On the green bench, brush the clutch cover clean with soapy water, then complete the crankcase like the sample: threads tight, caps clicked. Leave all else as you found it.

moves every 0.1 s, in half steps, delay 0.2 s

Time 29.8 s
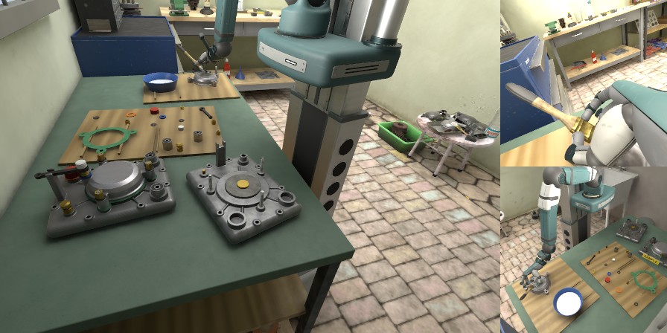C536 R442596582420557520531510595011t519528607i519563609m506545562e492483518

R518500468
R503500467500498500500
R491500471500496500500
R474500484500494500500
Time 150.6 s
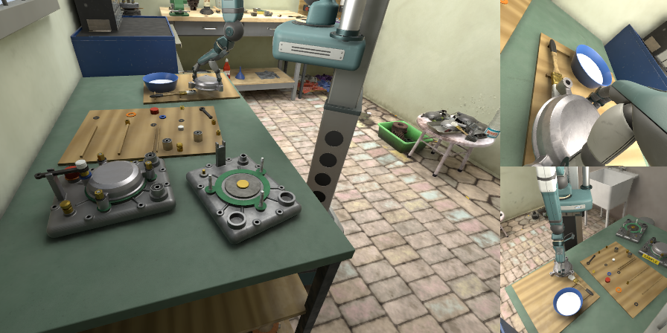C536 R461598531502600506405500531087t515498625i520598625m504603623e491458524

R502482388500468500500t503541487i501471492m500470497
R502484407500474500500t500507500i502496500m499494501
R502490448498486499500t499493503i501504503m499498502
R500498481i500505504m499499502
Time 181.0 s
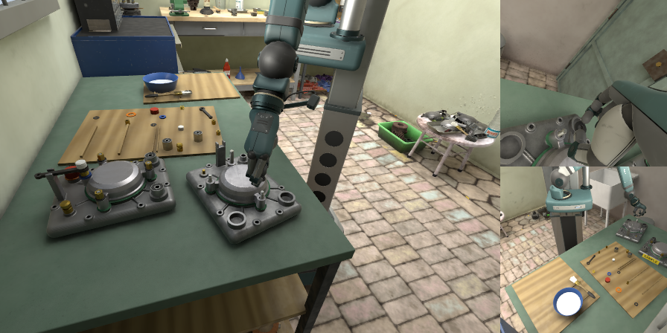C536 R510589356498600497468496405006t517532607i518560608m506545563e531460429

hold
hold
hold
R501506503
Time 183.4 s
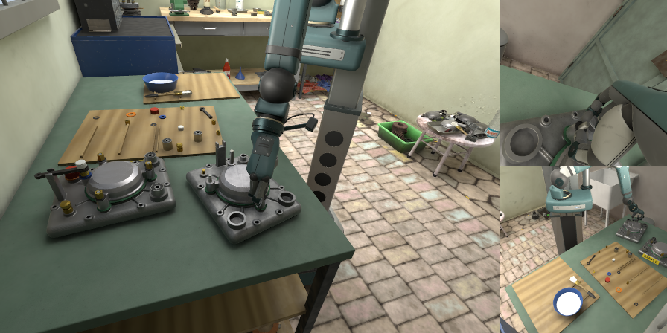C536 R511600355499600496469496405006t517532607i518561609m506545563e530470424

Rt500494500i499507500m500499505
Ri499505499m500500506
Rt500499499m500500506
R500498500m500500506
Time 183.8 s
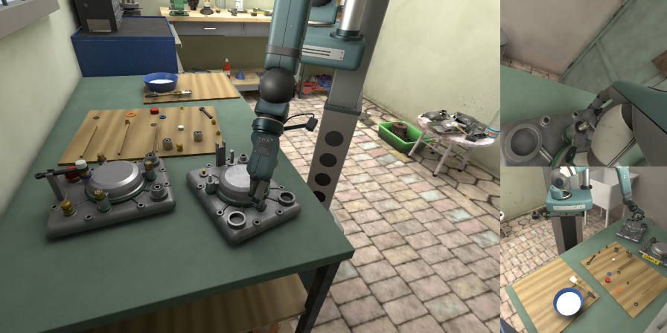C536 R511600355499600496469496405015t517526607i517567608m506544566e530470424

R500490500m500499505
R500480500m500499504
R497470503
R492464505500502500500
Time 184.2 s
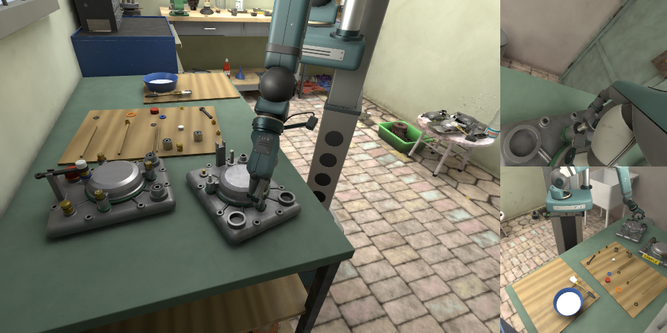C536 R511598355499600496469495405016t517525606i517568608m506544573e530469424

R488466504
R489476502500502500500
R495488502
hold
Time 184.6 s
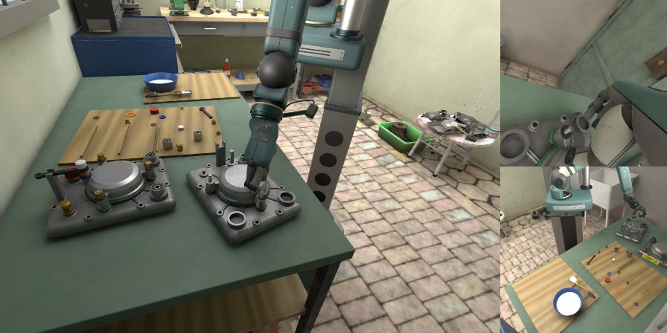C536 R510592356498600495468495406016t517525606i517568608m506543574e530464427

hold
hold
R496484501
R488468504500502500500
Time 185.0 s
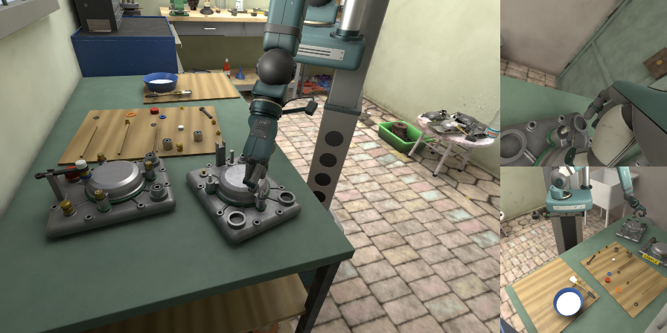C536 R509591356498600496467495406016t517525606i517568608m506543574e530463428

R457462512500508500500
R424470522500516500500
R401484528500520500500
R392494529500522500500
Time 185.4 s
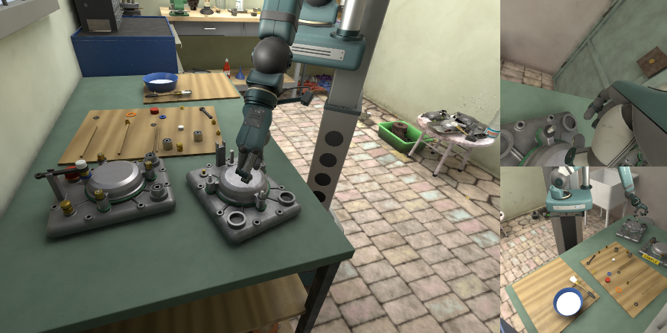C536 R504585358498600496464495407016t517525606i517568608m506543574e529459430

R389498532500522500500
R388500534500522500500
R386500533500520500500
R388500534500520500500
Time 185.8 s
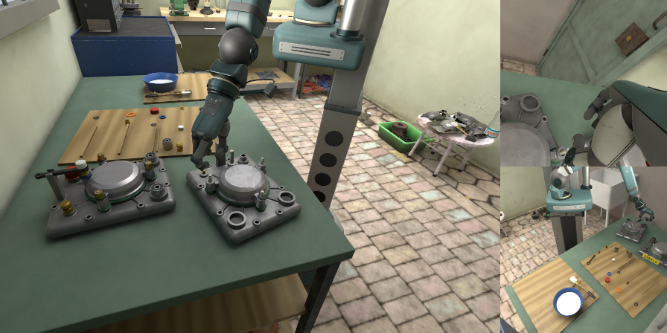C536 R482584364498600496450495414016t517525606i517568608m506543574e520459435

R389498537499520502500
R391500544499520502500
R394500553500520500500
R399500561500520500500
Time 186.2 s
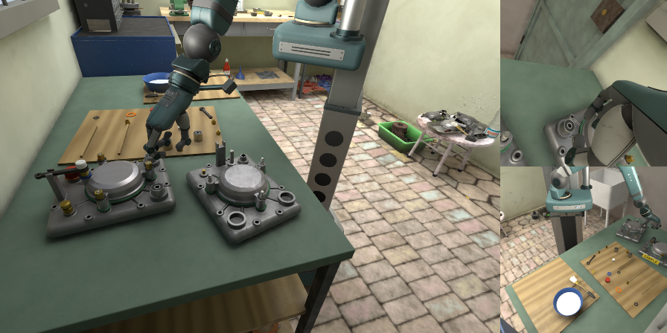C536 R460584370497600496438495422016t517525606i517568608m506543574e510462439

R404500567500520500500
R407500571499520502500
R408500573500518500500
R406498572502518501500
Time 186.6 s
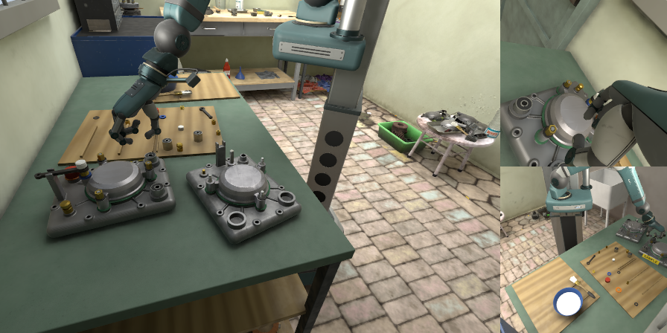C536 R439584383497600497427496432016t517525606i517568608m506543574e501464445

R406498572500518500500
R408500573500520500500
R412500574500518500500
R413500577499518502500
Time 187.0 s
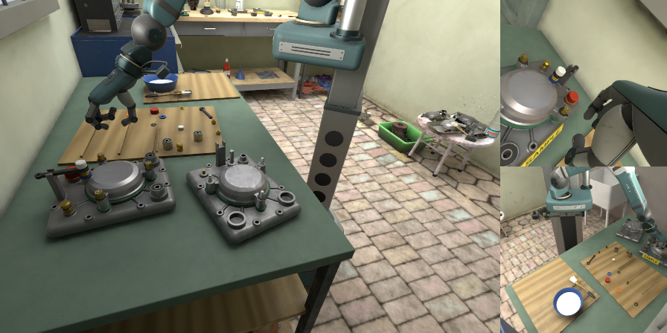C536 R421584397497600497418496442016t517525606i517568608m506543574e493467452

R418500585499518502500
R424500592500518500500
R434500595500518500500
R439500599500518500500
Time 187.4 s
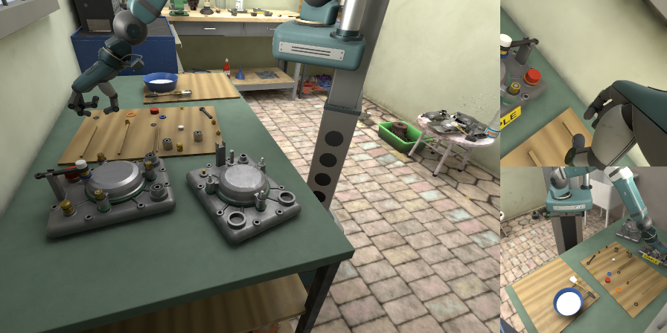C536 R404584413496600498411496454016t517525606i517568608m506543574e486471459

R440498602499518502500
R440500602500518500500
R440500602500518500500
R441500600500518500500
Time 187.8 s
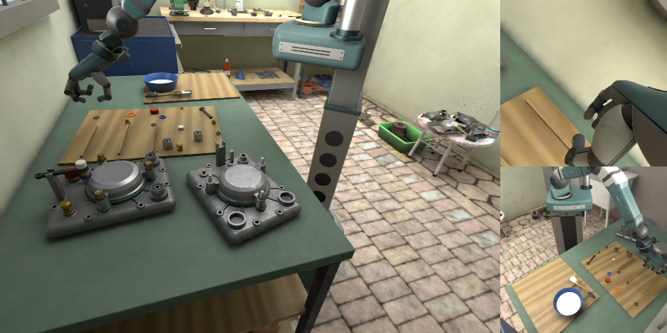C536 R391584433496600498406496466016t517525606i517568608m506543574e481473468

R442500602499518502500
R443506600500516500500
R449526590500514500500
R456552574500512500500
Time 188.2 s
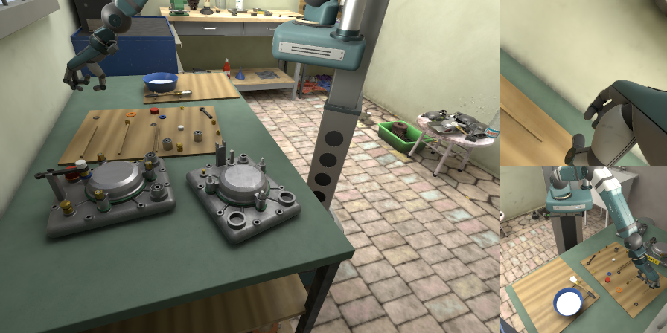C536 R379584453496600499402496479016t517525606i517568608m506543574e476477478

R473578546499508502500
R488588521
R497576508
R501554503
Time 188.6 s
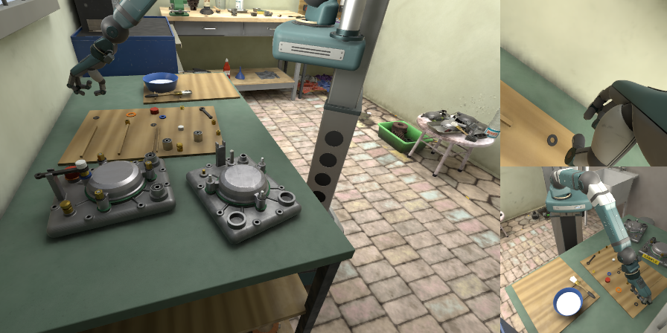C536 R372596466496600499401496486016t517525606i517568608m506543574e472489484

R502526501
hold
R500500500
R500500500
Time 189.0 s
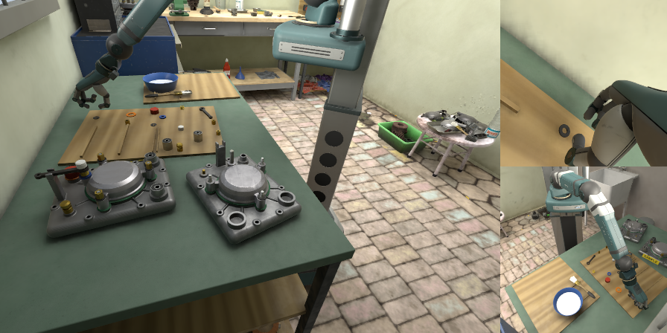C536 R372605466496600499401496486016t517525606i517568608m506543574e470499484

R500502500
R499510496
R502520490500498500500
R502530488
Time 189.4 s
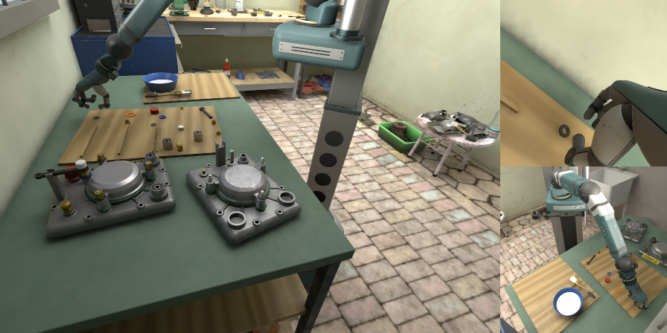C536 R371606466496600499401495486016t517525606i517568608m506543574e470499484

R501534492500498500500
R499530496
R501522498
hold
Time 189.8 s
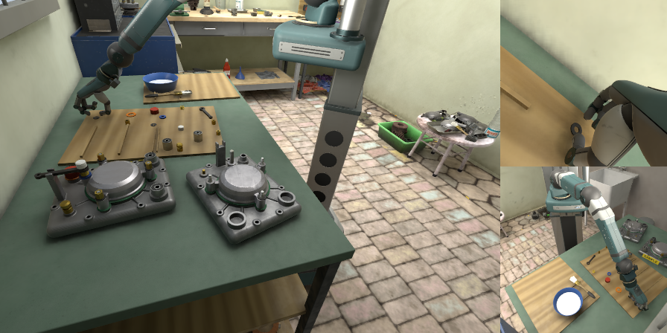C536 R372612464496600499401496485016t517525606i517568608m506543574e470504483

R500504500
hold
hold
Rt501505501i501495500
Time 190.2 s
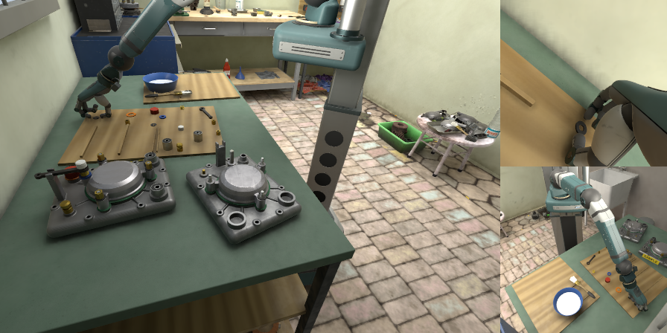C536 R372614464496600499401496485015t517526606i517568608m506543574e470507483

hold
Ri501495500
Ri500495500
Ri500495500
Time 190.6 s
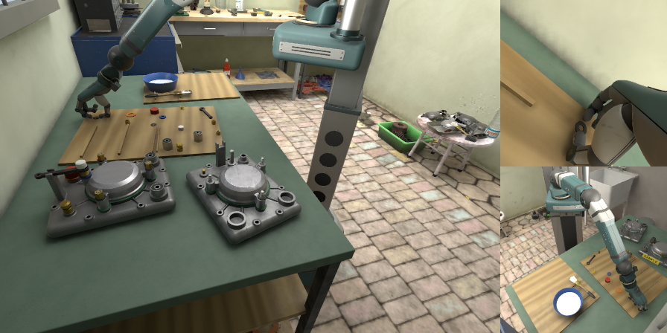C536 R372614464496600499401496485010t517529606i518564608m506543574e470507483

Rt500502500i500495500
Ri500498500
Rt500501499i500498499
Rt500502499i500497498m500500497
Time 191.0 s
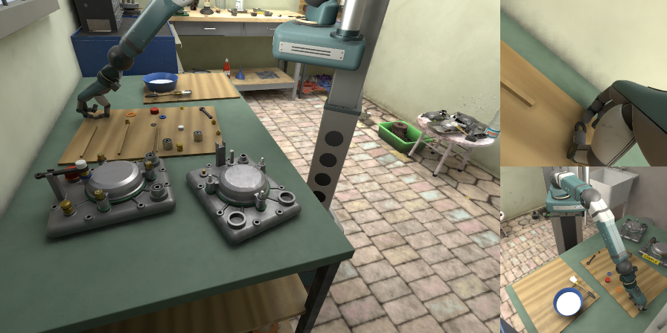C536 R372613464496600499401496485007t517530607i518560608m506543574e470507483

R500496500i501497498
R500488500m500500497
R499480502m500500497
R501474503t500503498i501495498m500500497
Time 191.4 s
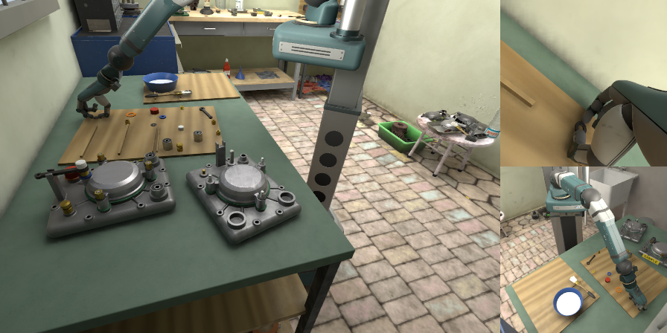C536 R372613464496600499401496485006t518531607i518561608m507543571e470507483

R500476500
R500480500m500500497
hold
hold
